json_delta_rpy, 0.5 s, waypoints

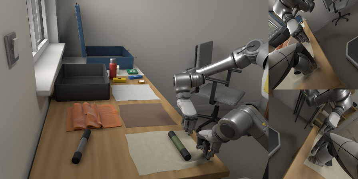R 511 -84 20, 0 0 -100, 5 100 0, 3, tips 16 37 134, 17 64 135, 7 47 80, -11 44 71. L 518 91 14, 0 0 -100, -5 100 0, 0, tips 18 -47 132, 19 -56 133, 7 -48 68, -11 -46 60. Base. Camera 990 695 551, -24 -90 -36, -97 24 5

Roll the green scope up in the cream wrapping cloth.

{"right": {"position": {"x": 0.9, "y": -5.7, "z": -3.0}, "grip": 0.16, "thumb": {"thumb_x": -1.6, "thumb_y": -10.7, "thumb_z": 0.0}, "index": {"index_x": -0.4, "index_y": 10.6, "index_z": -0.1}, "middle": {"middle_x": 0.0, "middle_y": -0.1, "middle_z": 0.0}, "ring": {"ring_x": 0.0, "ring_y": 0.0, "ring_z": 0.1}}, "left": {"position": {"x": -0.3, "y": -0.2, "z": -1.4}, "thumb": {"thumb_x": 4.0, "thumb_y": -33.8, "thumb_z": -19.2}, "index": {"index_x": 5.9, "index_y": 31.3, "index_z": -19.3}, "middle": {"middle_x": -0.1, "middle_y": 0.2, "middle_z": 0.0}, "ring": {"ring_x": 0.0, "ring_y": 0.2, "ring_z": -0.3}}}
